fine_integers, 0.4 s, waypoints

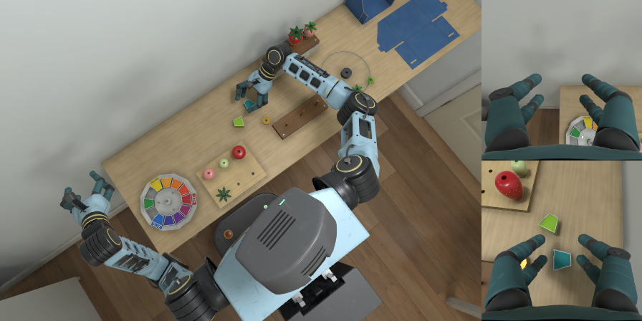R 487 -231 67, -8 61 -79, 99 13 0, 47, tips 19 -32 131, 19 32 131, -19 32 131, -19 -32 131. L 470 328 323, 82 0 -58, 0 -100 0, 58, tips 19 37 131, 19 -37 131, -19 -37 131, -19 37 131. Base. Camera 151 56 1213, 15 -12 -98, -59 -81 1
48722,-23066,6653,-17029,-19408,-5812,4715,1857,-3164,13079,1857,3171,13094,-1857,3182,13118,-1857,-3176,13096,47034,32795,32320,27882,-68,14456,5760,1857,3676,13075,1857,-3704,13075,-1857,-3738,13098,-1857,3727,13073,0,0,0

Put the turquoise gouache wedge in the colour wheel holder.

48794,-23125,3909,-17079,-19401,-5842,4770,1857,-3177,13081,1857,3250,13088,-1857,3109,13044,-1857,-3116,13028,47027,32782,32317,27881,-63,14440,5807,1857,3694,13077,1857,-3658,13073,-1857,-3799,13026,-1857,3788,13017,-5,8,-2
